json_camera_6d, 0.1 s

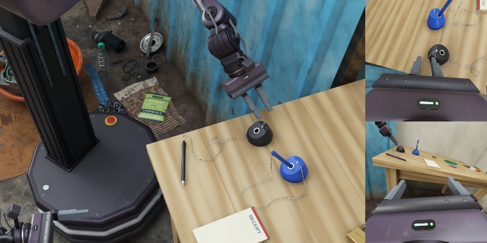R -232 257 1315, 99 -8 9, 12 52 -84, 110. L 213 -29 1487, 51 82 24, -84 54 -8, 25. Camera 1223, -5 -61 -79
{"right": {"position": [-0.232, 0.257, 1.315], "rotation": [-0.024, -0.849, -0.528, 0.119, 0.522, -0.845], "gripper": 0.110}, "left": {"position": [0.213, -0.029, 1.487], "rotation": [0.194, 0.158, -0.968, -0.836, 0.543, -0.079], "gripper": 0.025}}

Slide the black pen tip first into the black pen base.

{"right": {"position": [-0.232, 0.257, 1.315], "rotation": [-0.025, -0.850, -0.527, 0.119, 0.521, -0.845], "gripper": 0.110}, "left": {"position": [0.212, -0.030, 1.486], "rotation": [0.194, 0.158, -0.968, -0.836, 0.543, -0.079], "gripper": 0.025}}
